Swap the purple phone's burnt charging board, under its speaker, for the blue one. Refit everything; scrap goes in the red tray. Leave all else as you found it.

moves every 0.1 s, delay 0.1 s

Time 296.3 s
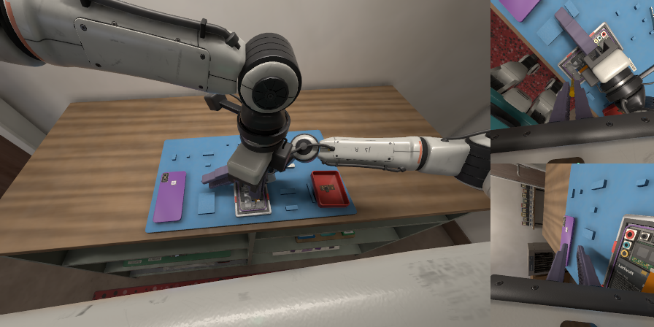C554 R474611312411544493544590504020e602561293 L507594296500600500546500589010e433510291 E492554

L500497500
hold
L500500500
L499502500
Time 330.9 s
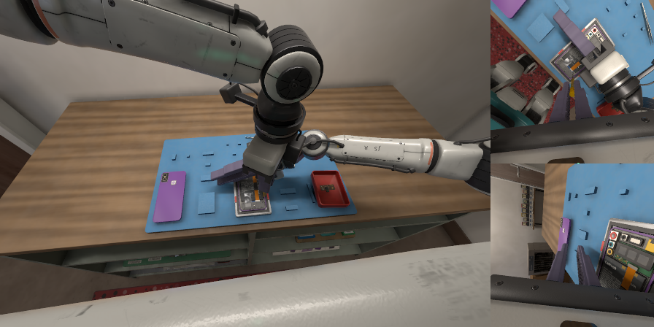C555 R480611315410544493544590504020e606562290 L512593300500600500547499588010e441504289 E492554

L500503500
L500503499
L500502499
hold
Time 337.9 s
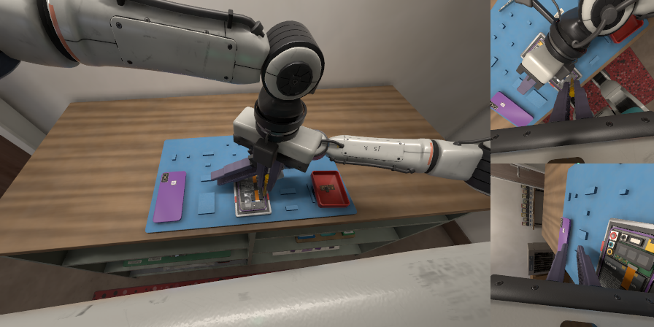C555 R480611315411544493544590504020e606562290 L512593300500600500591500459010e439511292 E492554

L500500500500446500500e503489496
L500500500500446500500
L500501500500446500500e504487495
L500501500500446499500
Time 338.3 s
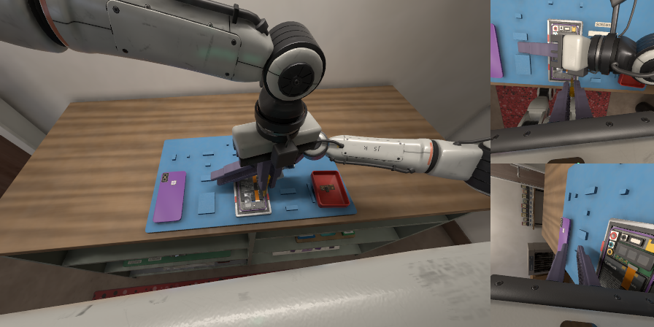C555 R480611315410544493544590504020e606562290 L512593300500600500592500539010e440506290 E492554

L500501500500450500500
L500502500500469500500
L500504500
hold
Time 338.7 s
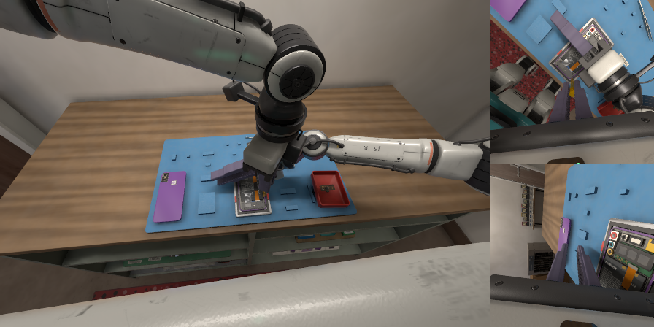C555 R480611315410544493544590504020e606562290 L512594300500600500547500588010e442502289 E492554

L500501500500500500500
hold
hold
L499501500500525500500e498504502
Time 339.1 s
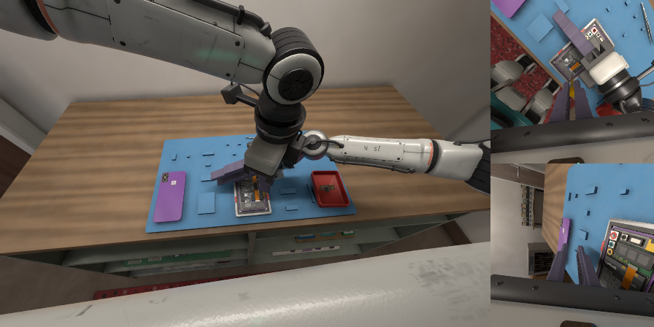C554 R480611315411544493544590504020e606562290 L512594300500600500546500589010e442502289 E492554

L499501500500550500500
L500501500500559500500
L500501500500560500500e496514505
L500501500500560500500
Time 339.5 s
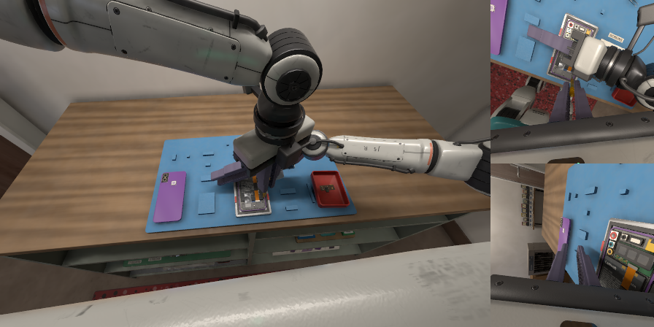C555 R480611315411544493544590504020e606562290 L512594300500600501588499548010e440507291 E492554

L499501500500559500500
L499501500500559500500e498510503
L500501500500560501500
L500501500500560501500
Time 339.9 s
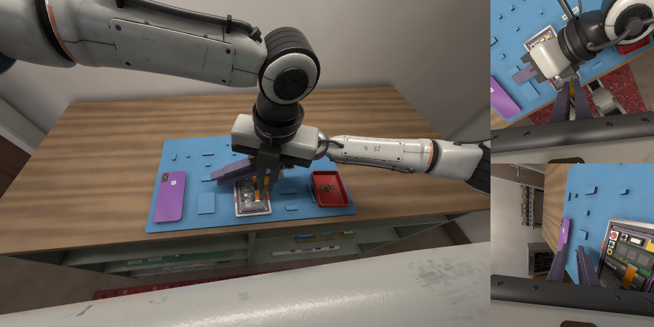C555 R480611315411544493544590504020e606562290 L512594300501600500592499461010e438511292 E492554

L500501501500559500500e499511503
L500501501500559500500
L500501500500559500500
L500501500500559500500e499506501
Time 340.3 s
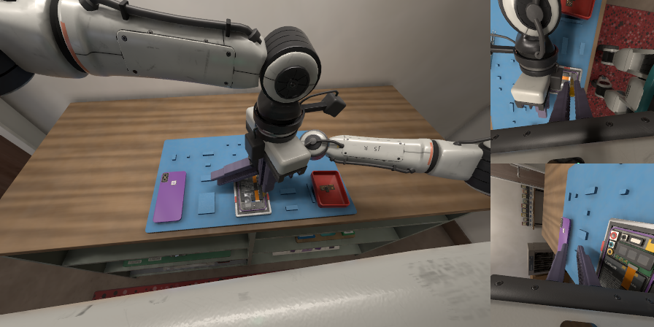C554 R480611315411544493544590504020e606562290 L512594300500600500516500401010e438518294 E492554

L500501500500560500500
L500501500501560500500
L500501500500559500500e499506501
L500501500500559500500
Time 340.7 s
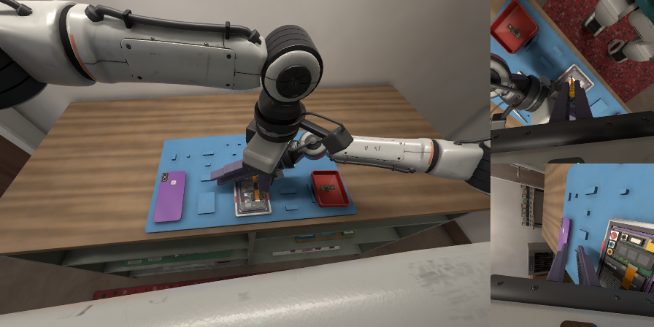C554 R480611315411544493544590504020e606562290 L512594300500600500441500419010e438520294 E492554

L501501500500560500500
L500501500500560500500e498506501
L500501500500559500500
L500501500500559500500
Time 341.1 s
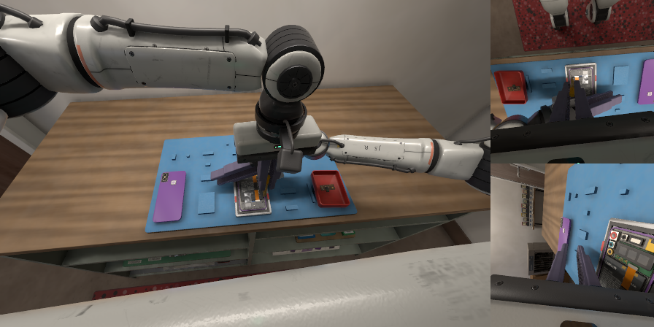C555 R480611315411544493544590504020e606562290 L512594300499600500400499507010e438523295 E492554

L500501499500559500500e500506501
L500501499500560500500
L500501500500556500500
L500501500499534500500e499502500
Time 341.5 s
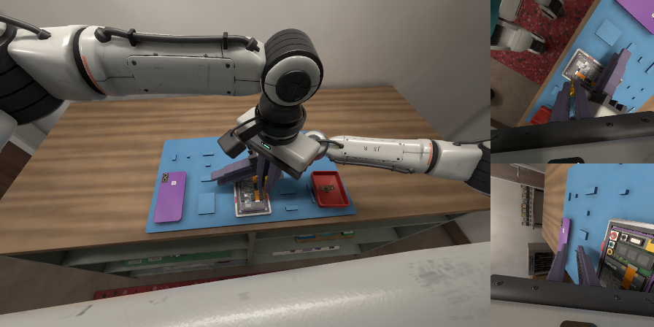C554 R480612315410544493544590504020e606562290 L512594300500600501434499575010e437526295 E492554

L500501500499512500500
hold
hold
hold
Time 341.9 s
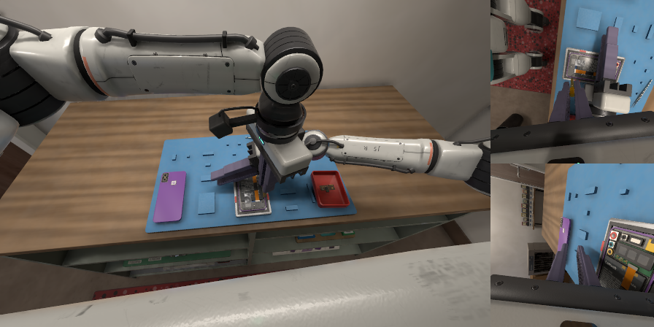C554 R480611315411544493544590504020e606562290 L512594300500600500461500592010e437526295 E492554

hold
R508497503 L500493500
R518494506 L499484501500497499500
R532488509 L497480505498488496500
R543483512 L495481510494479492500
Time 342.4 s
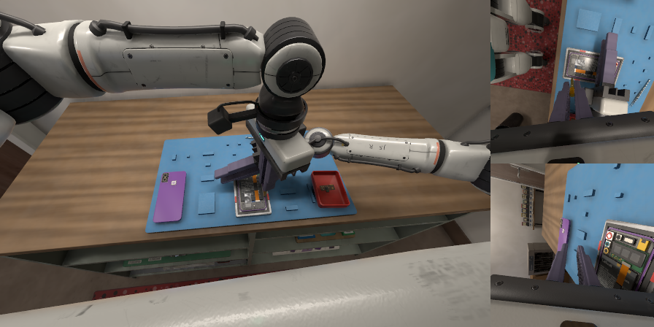C555 R483610316411544493544590504020e609561288 L512591300500600500459500591010e437524295 E492554

R550481514 L494486514491472489500
R552481515499499500500e524483480 L493491515489469489500e471508496
R552480515 L493493515487469490500e473507495
R549479515502499499500 L493493516486469490500
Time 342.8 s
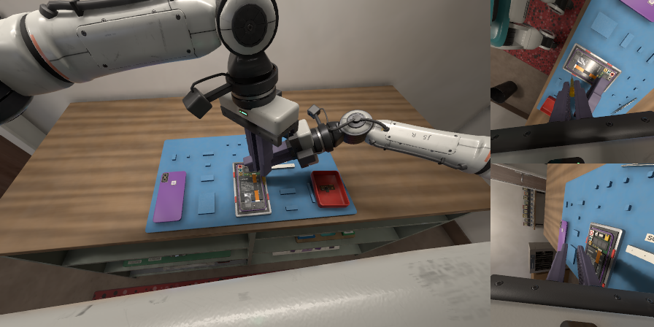C555 R504602322411544493544590504020e620555279 L510584306517598491429518568010e426526293 E492554

R535476510512497496500 L493493516484469491500
R518472504522494491500 L492492515483470492500
R502472498527492487500 L492492515481471493500
R492473496529491486500 L492492515480472494500
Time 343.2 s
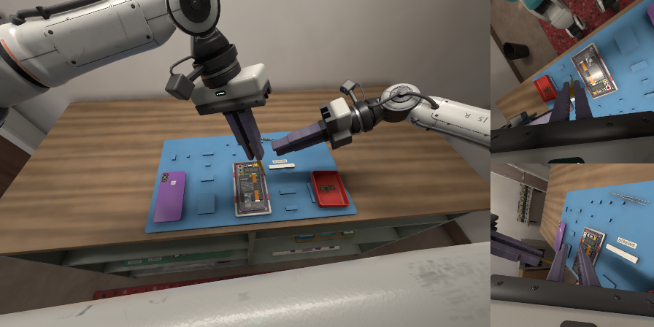C555 R520591326414551497550584521020e627547272 L506581312536591481411540522010e416531291 E492554

R489474495529489485500 L493492516478473495500e490508496
R489474495528488484500 L493491516477473495500e492506497
R489474495526487483500e490490518 L492492516476475496500e493508496
R489474495525486482500e485490523 L491492516475476496500e495508498
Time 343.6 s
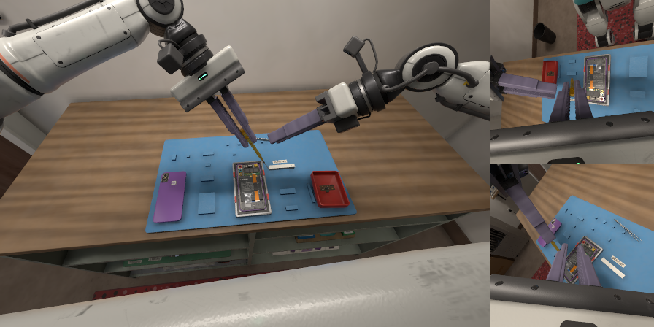C555 R516580324428568511559553561020e627540274 L503578319554579471417546469010e411536289 E492554

R490475495523485482500 L492492515474478497500
R491476496520486483500 L493491514475481498500
R494482497515489486500 L495493510481486499500
R496488498509493491500 L497496507488492499500
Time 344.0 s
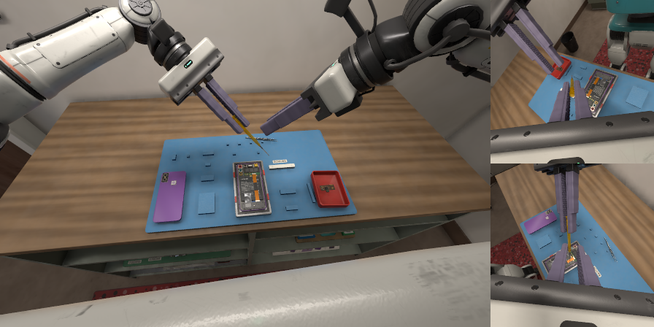C555 R512568322444580523552511585020e619534285 L500573326568563464436529429010e411539289 E492554

R498494498504496496500 L499499503494496500500
L500500501
R500501500500500500500 L500500500
R500501500
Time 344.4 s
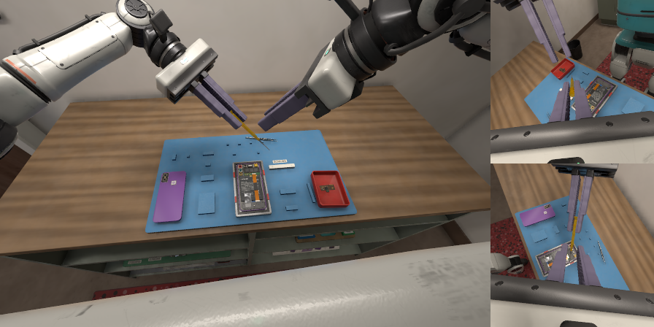C555 R511565321450582527546499589020e615531288 L499573328572559462442520421010e411540289 E492554

hold
hold
R496507502
R491515505
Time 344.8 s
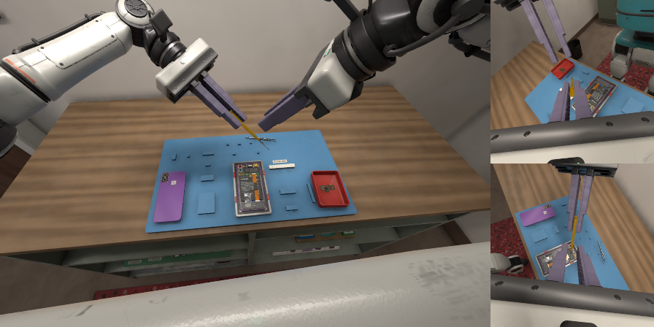C555 R511565322450582527546499589020e615531288 L499572328572559463442520421010e411540289 E492554

R488520507
R487522507
R488521506
R491517505
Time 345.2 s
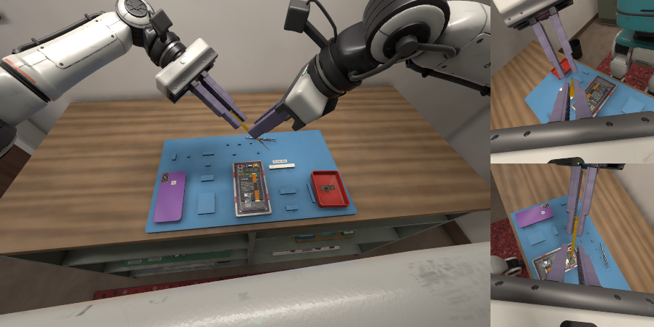C555 R505574324450582527546500589020e612534292 L499572328572559463442520421010e411540289 E492554

R495509503
hold
hold
hold
R500500500500500500480
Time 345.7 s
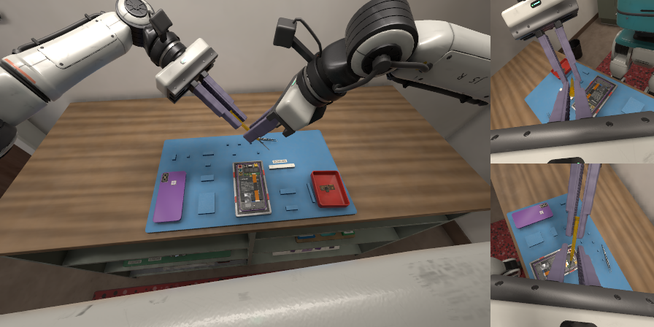C555 R504578325450582527546499589020e610536293 L499572328572559463442520421010e411540289 E492554

hold
hold
hold
hold
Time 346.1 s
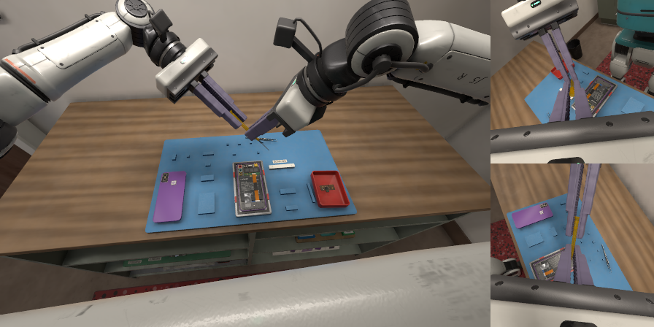C555 R504578325450582527547499589006e610536293 L499572328572559463442520421010e411540289 E492554

hold
hold
hold
L500500500500500500520
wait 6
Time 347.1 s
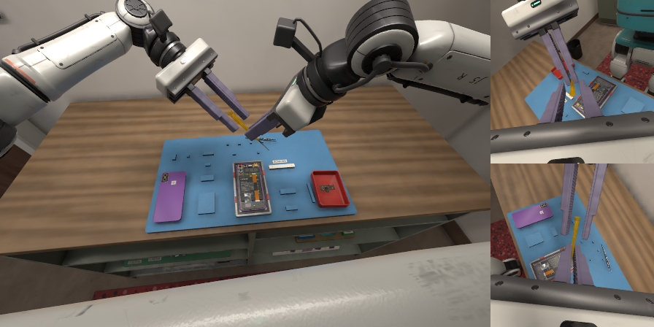C555 R504578325450582527546499589006e610536293 L499572328572559463442520421030e411540289 E492554

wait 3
L496497502
L490492505
L480487508499498502500
L468483510495494506500
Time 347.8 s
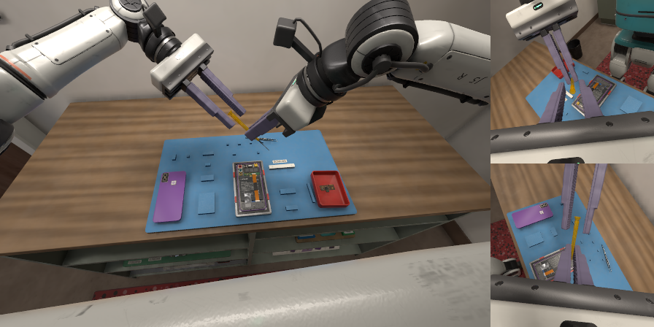C555 R504578325450582527546500589006e610536293 L496570329572559463442520421030e411539289 E492554

Re500499500 L465489505490488513500e487480495
L472504495486482520500e482481492
R502501502498503500500 L479515488484477523500e477484487
R506502504495507500500 L480518486484475524500
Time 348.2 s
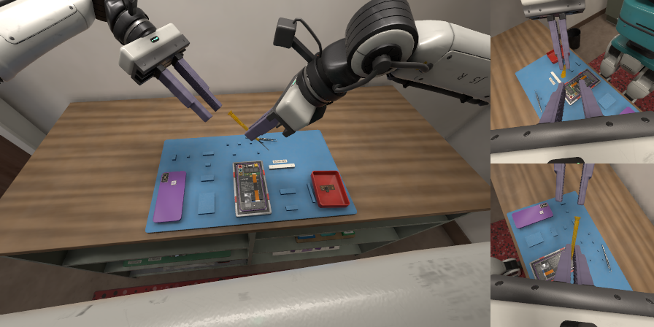C554 R504578325450582527547500588006e610536293 L482568330564569467460494409030e405532287 E492554

R512505507489515501500e502495498 L480518486485473524500
R519509511483525501500e503496498 L480517485486472523500
R524512514480531501500 L480517485488471522500
R526513515479534500500 L480518486489469521500
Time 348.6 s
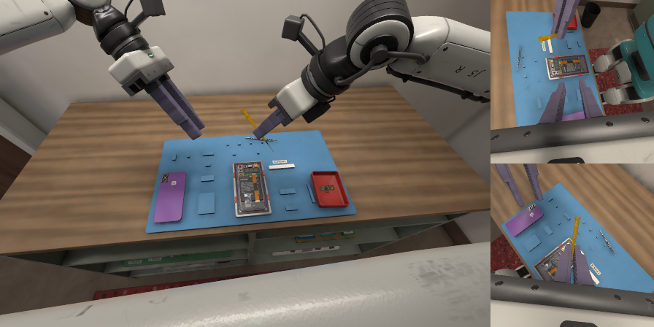C554 R511581330457587523574519565006e611536293 L472577322547585476513466407030e395523279 E492554

R527513516480536499500 L480516487490468520500
R527513515481537499500 L479516487492468519500
R527513515482538498500 L479516487494467519500e492482488
R528513516483539497500 L479517486495466518500e494481489
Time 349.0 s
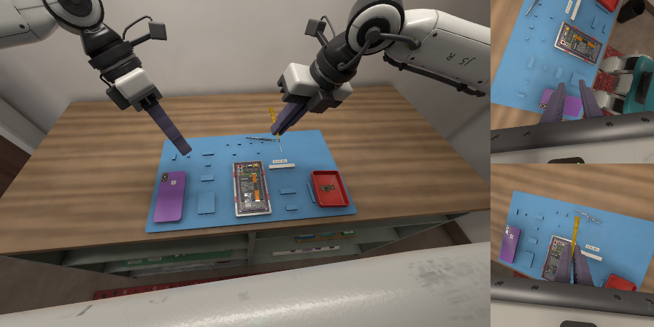C555 R522586336468593517594530516006e611536293 L464584317533593484559466427030e391519275 E492554

R527512516485539497500 L479516486497465517500
R526512515487539497500 L479516486499464516500
R527512515488539496500 L480515487500465515500
R527512515489540495500 L481514487501466514500e501486494
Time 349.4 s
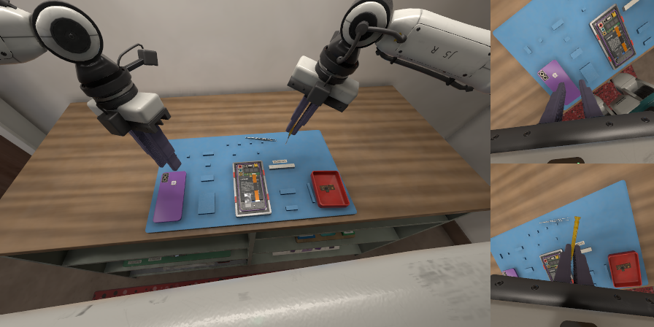C555 R534592343480598510586522454006e609536294 L455591311514599494594484470030e388512270 E492554

R527512516490540495500 L484512489502471511500e502486495
R527511516491540494500 L488508493502480508500e500492497
R526515515493540493500 L493504496502488504500e501497499
R525522515494538493500
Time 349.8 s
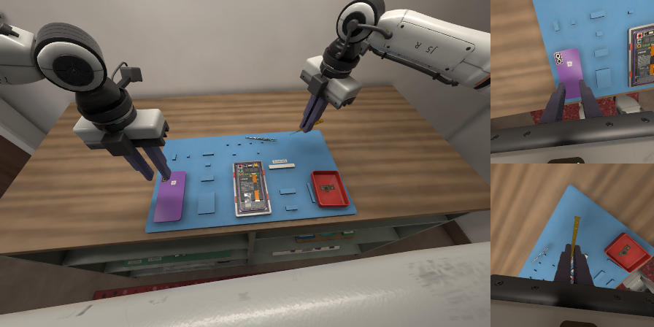C554 R546597350493600503544506410006e606536296 L449596307501600500600499506030e388507268 E492554

R519532511496529494500
R509541505499515497500
R503540502e498513500
R501529500e499508500
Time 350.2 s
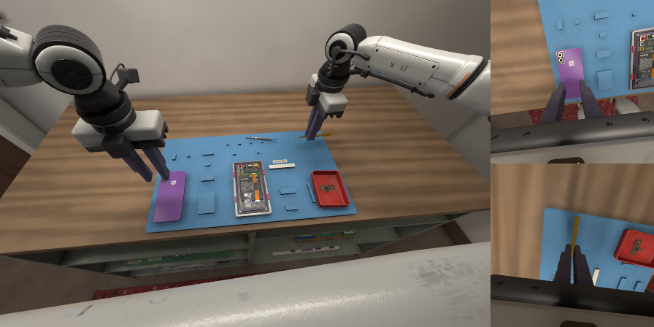C555 R552612353500600499510499401006e603540298 L449596307501600501600499509030e388507267 E492554

R500519500
R499515500500500500500
R500510500
hold
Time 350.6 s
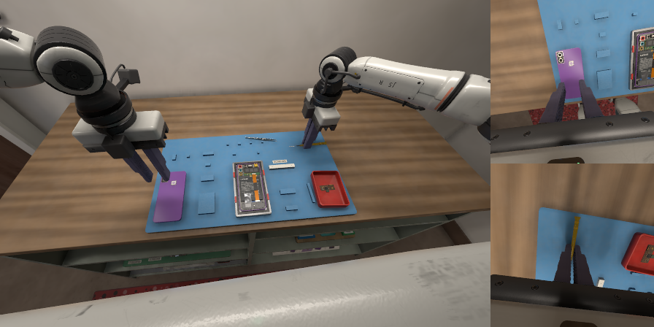C555 R552621353500600499510499401006e602544298 L449596307501600500600499508030e388507267 E492554

R500501500
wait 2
R500501500500500500510 L500501500500500500540
R500501500500500500507 L500500500500500500540
L500500500500500500540
L500500500500500500540
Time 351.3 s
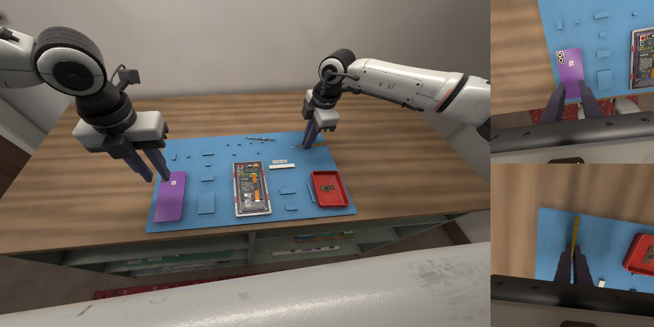C554 R552621353500600499510499401014e602544298 L449596307501600501600499508030e388507267 E492554

L500500501500500500535
hold
L500500500
hold
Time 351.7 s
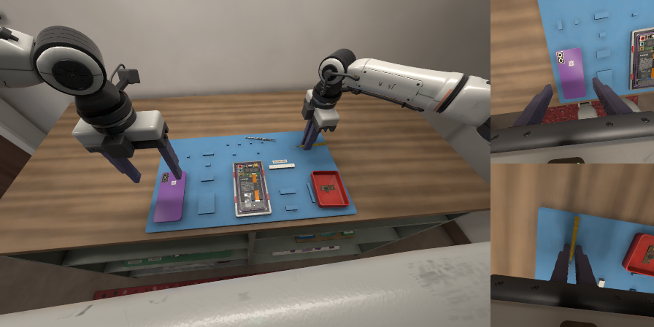C554 R552621353500600500510500401013e602544298 L449596307501600501600499508086e388507267 E492554

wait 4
R500496500
R500487500
R499471500
R500455500
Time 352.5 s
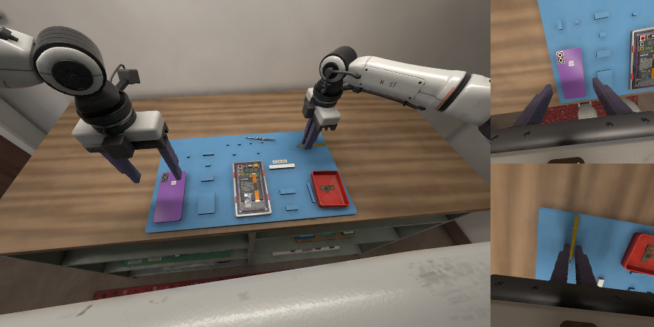C555 R552619353500600500510499401013e602543298 L449596307501600501600499508086e388507267 E492554

R500447492
R500447479
R501453467
R501460460
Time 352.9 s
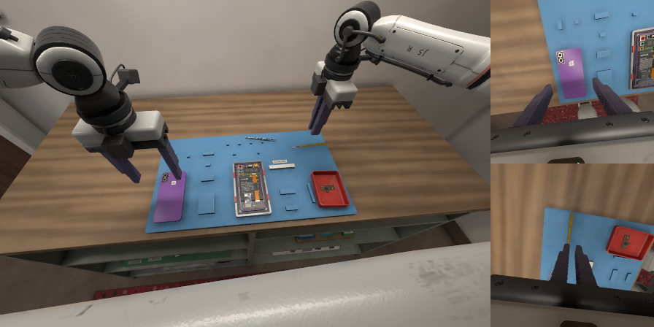C555 R552598349500600500510500401013e606535297 L449596307501600501600499508086e388507267 E492554

R501469462
R501479472
R500488484
hold
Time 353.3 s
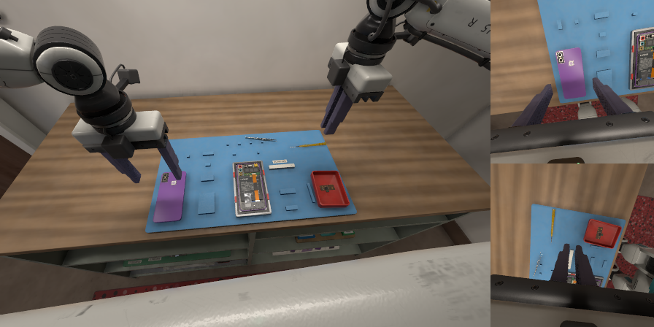C554 R553583334500600501510501401013e613530291 L449596307501600501600499508086e388507267 E492554

R500500499
hold
hold
hold
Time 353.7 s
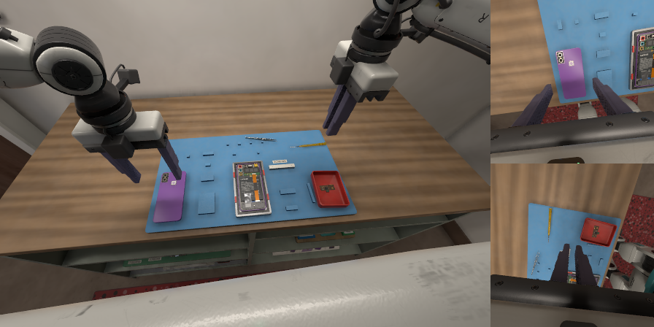C555 R553582332500600500510500401013e613530291 L449596307501600501600499508086e388507267 E492554

L500508500
L500518500499500501500
L500531499
R500500500 L500540500
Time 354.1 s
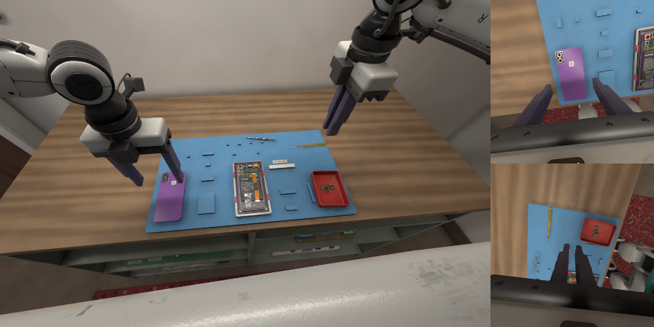C554 R553582332500600499510499401013e613530291 L449601307500600500600500508086e388509269 E492554

L499537500500499500500
L499529500e503511507
L500521500e504507506
L500515500
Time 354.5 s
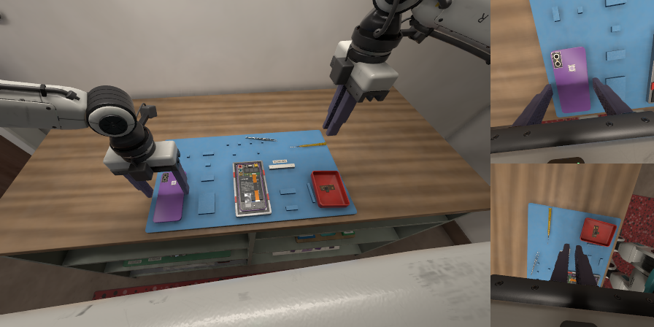C555 R553582332500600499510499401013e613530291 L448616307500600499600501509086e390516273 E492554

L500508500
hold
hold
L500500499500500500460
L500500499500500500460
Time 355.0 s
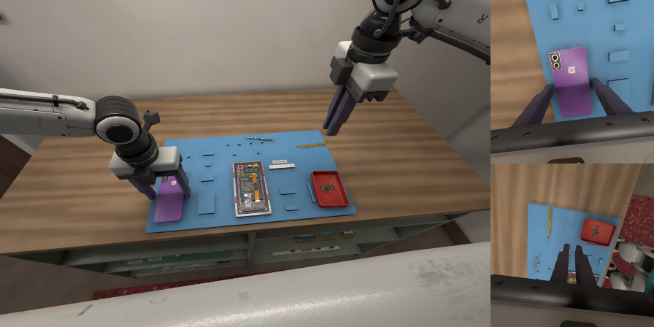C555 R553583332500600499510499401013e613530291 L448619307500600499600500509086e391517274 E492554

L500500500500500500460
hold
L500500500500500500460
L500500500500500500490
L500500500500500500490
L500500500500500500490
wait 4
L500491500
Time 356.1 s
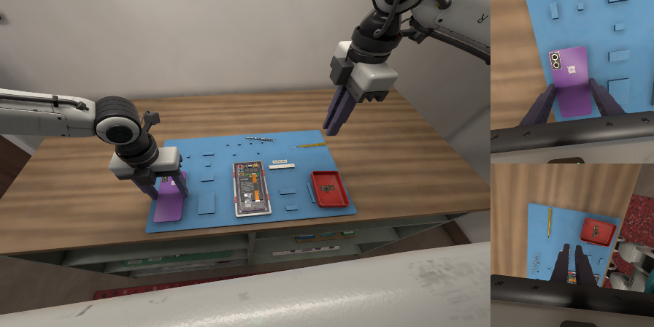C555 R553583332500600499510499401013e613530291 L448619307500600499600500509071e390517274 E492554

L503481501
L516475502
L531476504
L545484506e535490523
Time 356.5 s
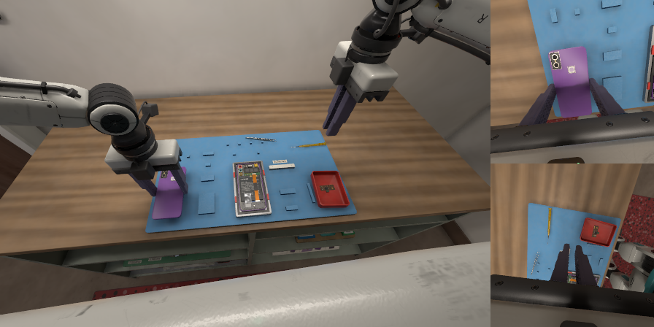C554 R553582332501600500510499401013e613530291 L452612307500600500600500509071e392514274 E492554

L555494507e545494528
L559499508e549499527
L560500508e550503524
L559500507e551506520
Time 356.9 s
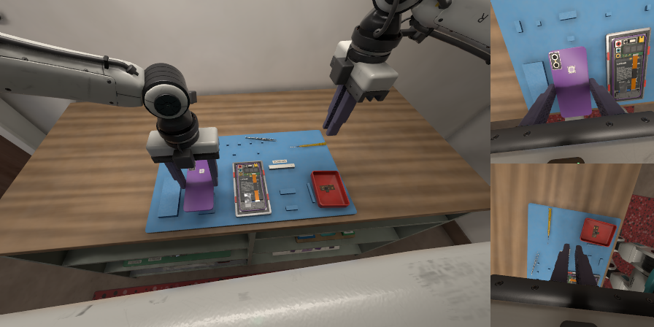C555 R553582332501600500510499401013e613530291 L474608310499600499600501509071e410511285 E492554

L558500507e549506515
L550504506e544509511
L539509505e535510507
L522515503
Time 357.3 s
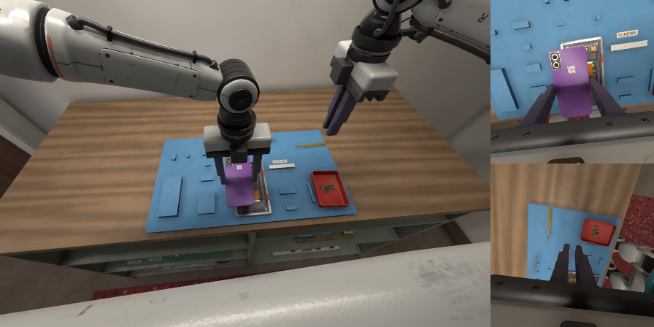C555 R553582332501600499510499401013e613530291 L498609313499600499600501509071e432515292 E492554

L507517502
L500511501
L499504500
hold
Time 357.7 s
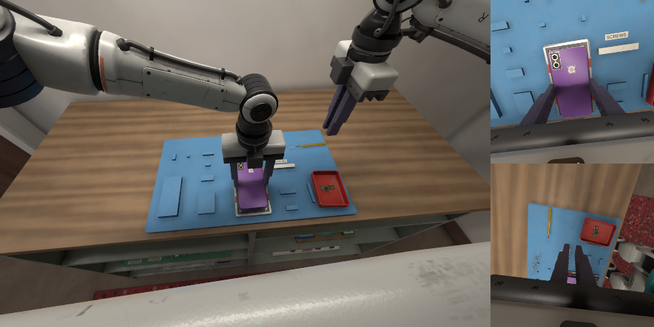C555 R553582332500600499510499401013e613530291 L504614314500600499600500509071e438519294 E492554

hold
L499503500
L499506500
L499507500
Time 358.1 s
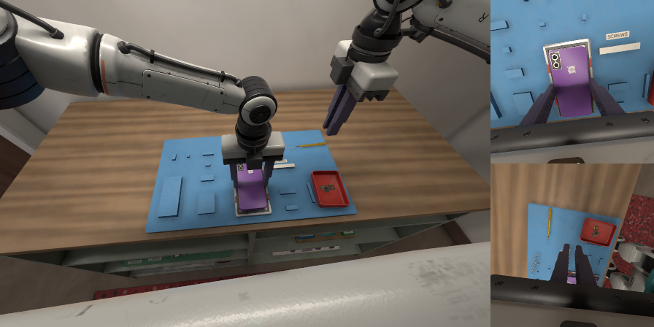C555 R553582332500600500510499401013e613530291 L504616314500600499600501509071e438519294 E492554

L500506500
L499506499
L499507499
L499508499
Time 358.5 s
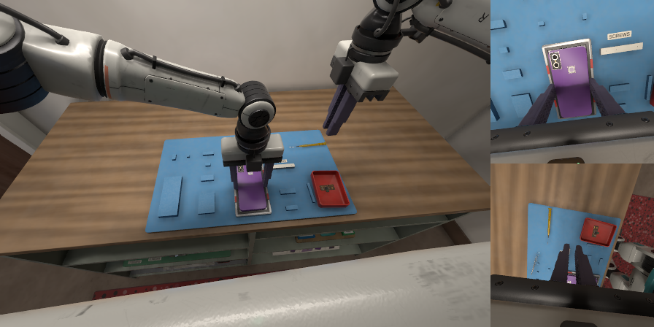C554 R553582332500600500510500401013e613530291 L504617314500600500600500509071e438520294 E492554

hold
hold
L499504499
L500501499
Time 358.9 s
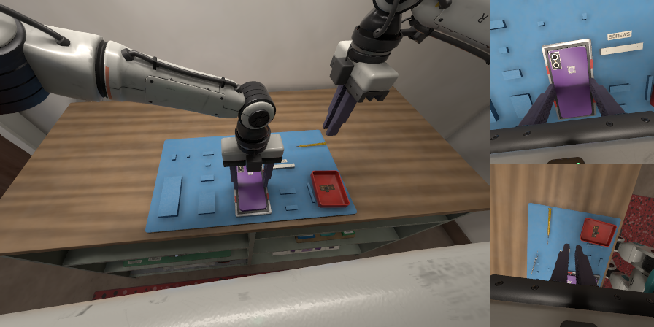C554 R553582332500600500510499401013e613530291 L504617314500600500600500509071e438520294 E492554

hold
L500501500
L499501500
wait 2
L498501499
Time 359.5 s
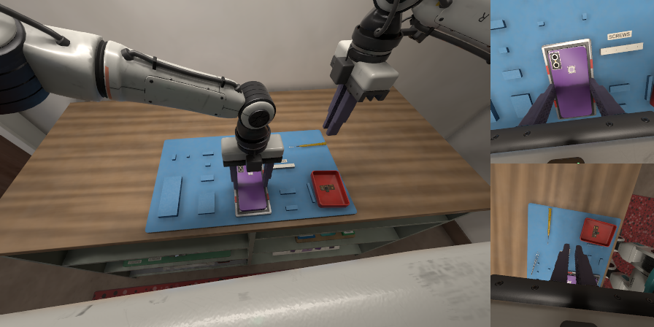C555 R553582332500600500510499401013e613530291 L504617314500600500600500509071e438521294 E492554

hold
hold
L499501499
hold
hold
L500501499
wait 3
L499501499
L499504499
L499506499
L499507499
